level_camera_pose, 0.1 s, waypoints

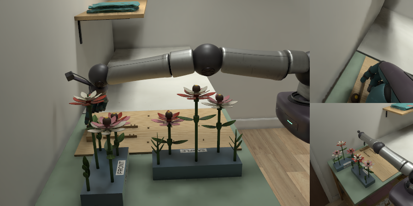R -270 480 1216, -31 95 0, -1 0 100, 34, tips 15 13 124, 15 81 125, 6 43 74, -10 40 66, -22 39 59. Base. Camera 532, -1 33 94, 100 4 0
R433620554469595500499500600034t500500500i500500500m500500500r500500500l500500500 B500500500

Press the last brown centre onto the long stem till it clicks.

R433621554469595500499500600018t501509499i501490499m500500499r500501499 B499500500
